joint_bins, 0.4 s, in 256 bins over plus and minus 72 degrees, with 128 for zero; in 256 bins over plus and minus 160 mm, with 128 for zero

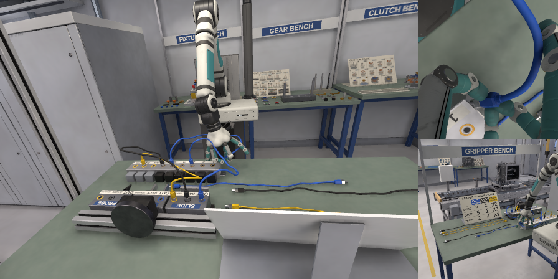R joints 3 18 132 26 33 -22, 449 44 54, 1 24 -97, 100 -6 0, 11, tips 0 -14 133, 89 -29 145, 8 11 132, -4 12 132, -89 -29 145. Torso joints 659. Base. Camera 1152 87 473, -90 -14 -41, -10 99 -11

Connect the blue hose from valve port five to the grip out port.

129 127 127 127 129 128 0 128 128 128 128 128 128 128 128 128 128 128 128 128 128 128 128 128 128 128
